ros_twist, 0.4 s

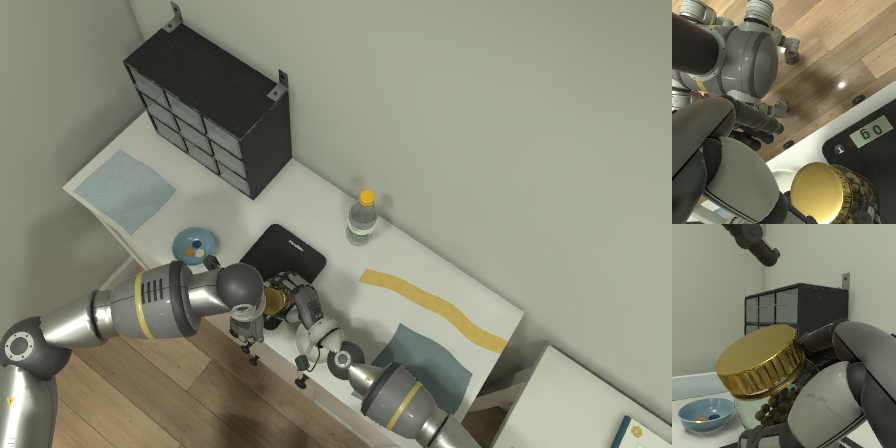R 587 -192 937, 46 72 -52, 83 -13 55, 52, tips 18 5 104, 18 69 105, 4 70 106, -10 70 102, -24 65 91. L 548 -159 1013, 43 -38 -82, 66 -48 57, 81, tips 13 10 103, 18 -89 104, 3 -90 105, -11 -90 102, -24 -88 86. Camera 284 -221 1991, 39 -11 -92, -16 -99 5

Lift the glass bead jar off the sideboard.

right_twist: {linear: {x: 0.000, y: 0.000, z: 0.000}, angular: {x: 0.00, y: 0.00, z: 0.00}}
right_gripper: {position: 0.037}
right_thumb: {thumb_x: 0.000, thumb_y: 0.000, thumb_z: 0.000}
right_index: {index_x: 0.000, index_y: 0.000, index_z: 0.000}
right_middle: {middle_x: 0.000, middle_y: 0.000, middle_z: 0.000}
right_ring: {ring_x: 0.000, ring_y: 0.000, ring_z: 0.000}
right_little: {little_x: 0.000, little_y: 0.000, little_z: 0.000}
left_twist: {linear: {x: 0.000, y: 0.000, z: 0.000}, angular: {x: 0.00, y: 0.00, z: 0.00}}
left_gripper: {position: 0.081}
left_thumb: {thumb_x: 0.000, thumb_y: 0.000, thumb_z: 0.000}
left_index: {index_x: 0.000, index_y: 0.000, index_z: 0.000}
left_middle: {middle_x: 0.000, middle_y: 0.000, middle_z: 0.000}
left_ring: {ring_x: 0.000, ring_y: 0.000, ring_z: 0.000}
left_little: {little_x: 0.000, little_y: 0.000, little_z: 0.000}
